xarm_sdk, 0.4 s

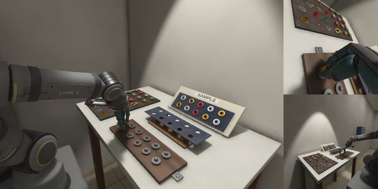R 345 -2 31, 1 0 -100, 78 63 1, 8, tips 13 28 105, 18 50 105, 4 47 105. Base. Camera 106 -458 359, 54 75 -38, 81 -58 0
arm.set_servo_cartesian([345.2, -1.9, 31.0, 179.7, 0.4, 129.0])
arm.set_gripper_position(84)
arm.move_thumb(13.1, 27.9, 104.9)
arm.move_index(17.5, 49.5, 105.5)
arm.move_middle(3.7, 47.2, 104.6)
base.move(0.0, 0.0, 0.0)

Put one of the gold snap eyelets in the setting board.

arm.set_servo_cartesian([342.9, -2.0, 24.0, 179.7, 0.4, 129.0])
arm.set_gripper_position(0)
arm.move_thumb(13.1, 35.0, 103.0)
arm.move_index(17.4, 44.2, 104.0)
arm.move_middle(3.9, 46.1, 104.3)
base.move(-0.1, 0.1, 0.0)
